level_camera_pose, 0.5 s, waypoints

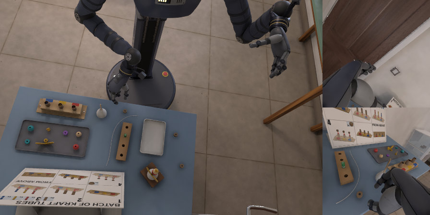R -3 1127 484, 20 93 -31, -82 -1 -58, 18, tips 15 24 124, 15 71 125, 7 43 74, -10 40 66, -21 39 60. L 459 659 466, -79 12 -60, -61 -5 79, 96, tips 15 12 123, 21 -106 124, 4 -106 125, -13 -107 122, -28 -104 102. Camera 1194, 16 92 37, 99 -17 0
R499782371520593469418499442018t500500500i500500500m500500500r500500500l500500500 L615665367421512440439495579096t500500500i500500500m500500500r500500500l500500500

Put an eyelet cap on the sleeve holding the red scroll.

R504794363522593472422500438018 L615665366
